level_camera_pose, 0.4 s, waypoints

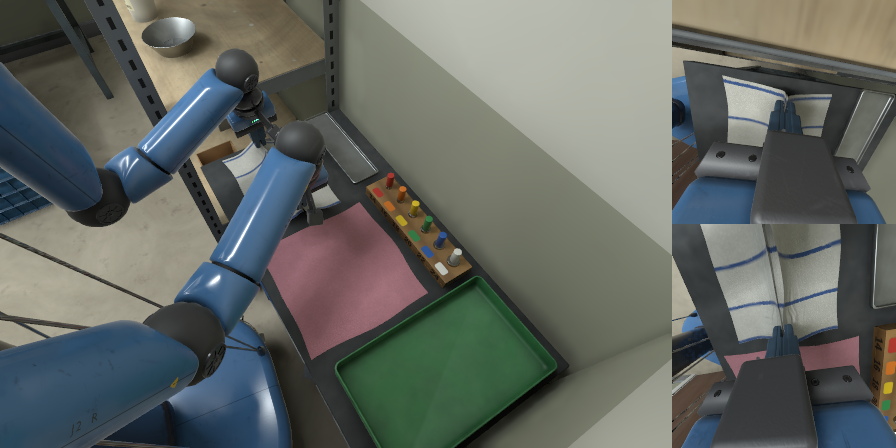R -86 644 471, -11 96 24, 87 -2 50, 3. L -189 645 649, -4 97 23, 87 -8 49, 4. Base. Camera 695, -1 84 54, 100 1 0
R479661368489596524587498550003 L453661412496597523587492549004 B500500500

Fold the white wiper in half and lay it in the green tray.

R480643361495595530590491543005 L457643407511594532588475540005
